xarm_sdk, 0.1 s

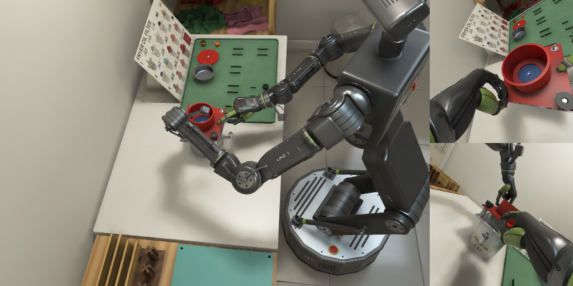R 443 211 875, 39 43 -81, 56 60 58, 0, tips 33 78 94, 28 110 121, 6 40 64, -10 38 58, -22 38 55. L 557 369 923, -2 0 -100, -84 55 1, 19, tips 15 -33 123, 24 -67 125, 6 -67 124, -10 -40 60, -21 -40 54. Base. Camera -161 921 2087, 41 -40 -82, -79 -61 -9
right.set_servo_cartesian([443.2, 210.9, 874.9, 144.6, -0.6, 137.4])
right.set_gripper_position(0)
right.move_thumb(33.1, 77.9, 94.1)
right.move_index(28.4, 109.6, 121.2)
right.move_middle(5.5, 40.4, 64.3)
right.move_ring(-10.0, 37.5, 58.5)
right.move_little(-22.3, 37.9, 54.5)
left.set_servo_cartesian([556.8, 369.4, 922.6, 179.2, -0.5, -123.2])
left.set_gripper_position(168)
left.move_thumb(15.2, -32.9, 123.3)
left.move_index(23.7, -66.7, 124.9)
left.move_middle(6.2, -67.2, 124.4)
left.move_ring(-9.8, -40.3, 59.7)
left.move_little(-21.3, -39.8, 54.2)
base.move(0.0, 0.0, 0.0)

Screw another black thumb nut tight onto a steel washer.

right.set_servo_cartesian([443.1, 209.9, 870.9, 145.4, -0.4, 137.4])
right.move_thumb(33.7, 77.7, 94.2)
right.move_index(27.9, 101.9, 123.6)
right.move_middle(5.5, 39.7, 64.5)
right.move_ring(-10.0, 37.5, 59.1)
right.move_little(-22.1, 37.9, 54.5)
left.set_servo_cartesian([558.4, 367.6, 923.0, 179.7, -0.5, -144.7])
left.set_gripper_position(173)
left.move_thumb(15.2, -30.9, 123.3)
left.move_index(23.7, -68.7, 124.9)
left.move_middle(6.2, -69.2, 124.4)
left.move_ring(-10.1, -40.5, 61.2)
left.move_little(-21.3, -39.7, 55.6)
